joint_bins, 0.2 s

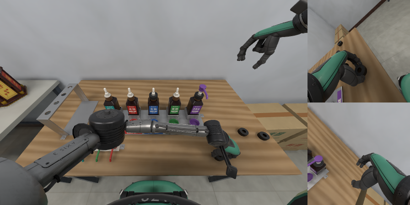R joints 132 77 -107 99 94 -70 11, 518 -373 334, 0 0 -100, 98 20 0, 52, tips 15 13 124, 24 80 126, 6 80 126, -10 40 66, -21 39 59. L joints 66 -11 -95 82 56 -51 7, 266 -298 18, 1 0 -100, -1 100 0, 34, tips 15 -21 124, 24 -70 126, 6 -70 125, -10 -40 64, -21 -40 58. Torso joints 265. Base. Head 0 41. Camera 128 0 518, 68 0 -73, 0 -100 0

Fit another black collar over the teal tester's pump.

128 128 128 128 128 128 128 138 128 128 128 128 128 128 128 128 128 128 128 128 128 128 128 128 128 128 128 128 128 128 48 129 124 126 128 131 127 128 130 127 128 128 126 128 128 126 128 128 128 128 128 128
